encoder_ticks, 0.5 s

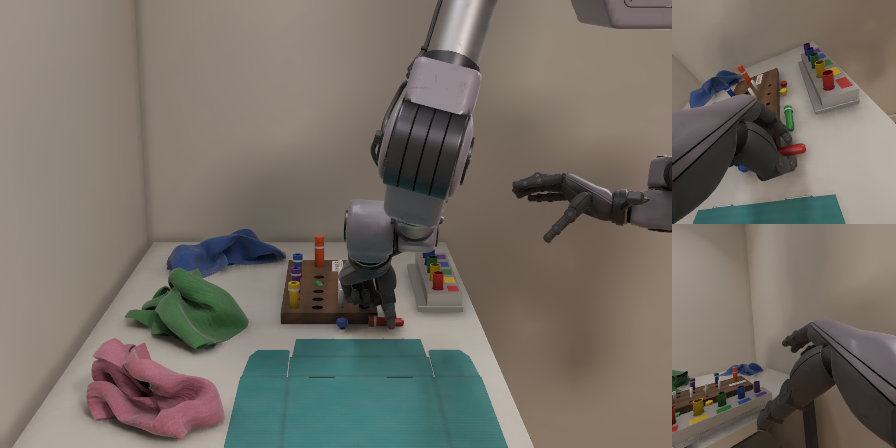R joints 16 -7 59 91 -66 -66, 489 60 132, -6 89 -44, 70 35 62, 96, tips 15 -12 123, 26 105 124, 5 106 125, -16 106 122, -40 102 103. L joints -40 17 104 12 -22 26, 250 340 19, 10 -23 -97, -97 -25 -4, 10, tips 15 -29 124, 22 -64 125, 5 -43 74, -11 -40 66, -27 -38 59. Torso joints 708. Base. Camera -1129 424 533, 97 0 -25, 0 -100 0
2230,1973,2722,3088,1299,1295,96,15,-12,123,26,105,124,5,106,125,-16,106,122,-40,102,103,1599,2244,3233,2184,1792,2344,10,15,-29,124,22,-64,125,5,-43,74,-11,-40,66,-27,-38,59,708,0,0,2048

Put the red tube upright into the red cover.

2231,1973,2722,3088,1299,1295,96,15,-12,123,26,105,124,5,106,125,-16,106,122,-40,102,103,1600,2243,3230,2184,1793,2342,2,15,-34,124,21,-57,125,5,-43,74,-11,-40,66,-27,-37,59,708,0,0,2048
